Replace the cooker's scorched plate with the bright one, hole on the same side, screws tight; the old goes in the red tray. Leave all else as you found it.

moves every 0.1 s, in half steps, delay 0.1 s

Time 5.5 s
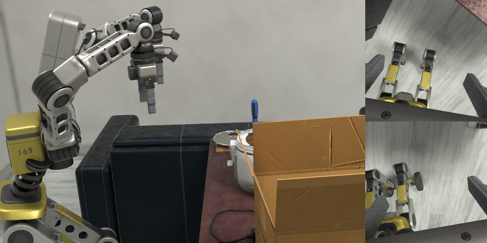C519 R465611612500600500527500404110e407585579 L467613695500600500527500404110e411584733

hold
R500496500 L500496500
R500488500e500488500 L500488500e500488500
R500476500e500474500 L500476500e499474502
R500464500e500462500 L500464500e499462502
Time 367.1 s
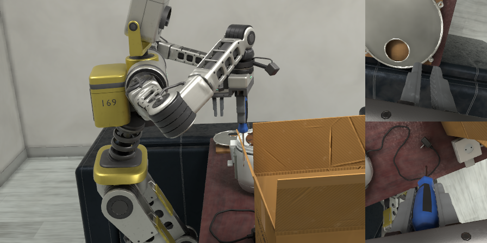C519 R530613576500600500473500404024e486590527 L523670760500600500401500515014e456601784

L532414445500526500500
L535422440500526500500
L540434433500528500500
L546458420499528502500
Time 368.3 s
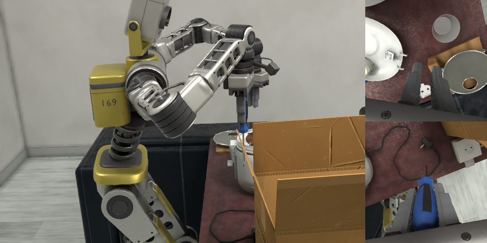C519 R530613576500600500473500404024e486590527 L553648708500600500427500568014e506585766

L554500406500526500500e567494418
L554500408500524500500e560496414
L554498408499524497500e552500414
L554500408498526499500
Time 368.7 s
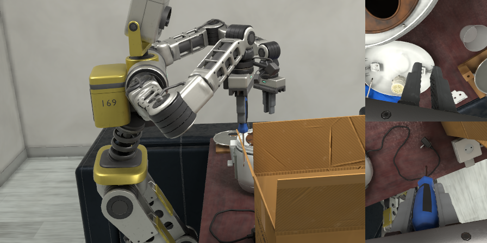C519 R530613576500600500473500404024e486590527 L565648688499600500441499581014e521584748

L553500410500526500500
L548504421501524498500
L539510437499520497500
L525520460499512497500
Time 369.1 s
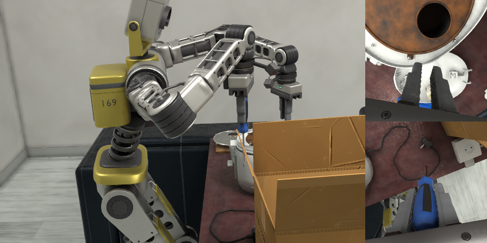C519 R530613576500600500473500404024e486590527 L576649669499600500457499590014e530587727

L512530481
L506522495
hold
hold
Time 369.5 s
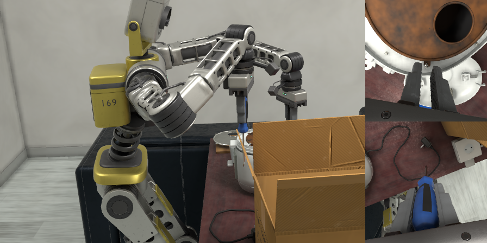C519 R530613576500600500473500404024e486590527 L578653665500600500460500592014e532591721

hold
L500506500
L499514497e501500496
L497516497
L498512499
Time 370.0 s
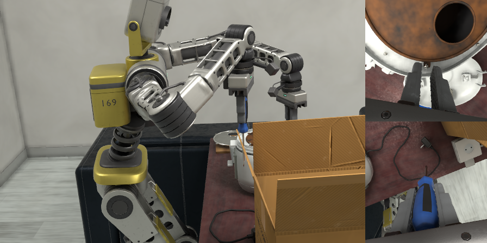C519 R530613576500600500473500404024e486590527 L578655665500600500460500592014e532591720

hold
hold
hold
L500500500500500500497
hold
